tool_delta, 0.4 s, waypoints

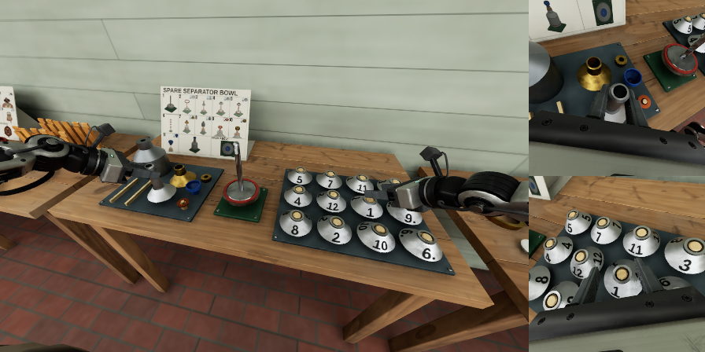R 326 351 365, -29 64 71, 92 0 39, 57. L -339 330 424, 55 65 52, 69 0 -72, 27. Camera 444, 0 63 78, 100 0 0

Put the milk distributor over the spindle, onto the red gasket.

R500500500 L631571482500501500473
